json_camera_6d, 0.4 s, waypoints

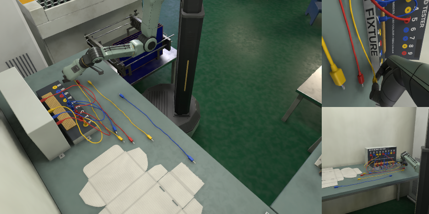R -554 -182 1392, -56 6 83, -65 59 -48, 1, tips 21 41 128, 24 68 131, 8 54 76, -13 51 67. Base. Camera 1761, 0 -63 -78
{"arm": {"position": [-0.554, -0.182, 1.392], "rotation": [0.517, 0.804, 0.293, -0.646, 0.591, -0.483], "gripper": 0.001, "thumb": [0.021, 0.041, 0.128], "index": [0.024, 0.068, 0.131], "middle": [0.008, 0.054, 0.076], "ring": [-0.013, 0.051, 0.067]}, "base": [0.000, 0.000, 0.000]}

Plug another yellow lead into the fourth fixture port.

{"arm": {"position": [-0.533, -0.176, 1.326], "rotation": [0.655, 0.755, -0.042, -0.674, 0.558, -0.484], "gripper": 0.000, "thumb": [0.026, 0.066, 0.114], "index": [0.029, 0.046, 0.116], "middle": [0.008, 0.053, 0.076], "ring": [-0.013, 0.052, 0.067]}, "base": [0.000, 0.000, 0.000]}
